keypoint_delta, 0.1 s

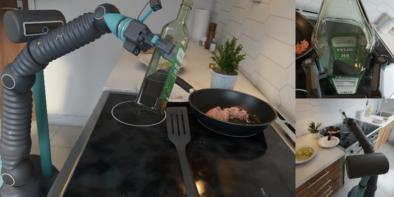R 72 139 589, 77 22 -60, -42 -54 -73, 61. Camera 1250, 3 40 92, 100 -8 0

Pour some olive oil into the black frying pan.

R532505488487499478501490505
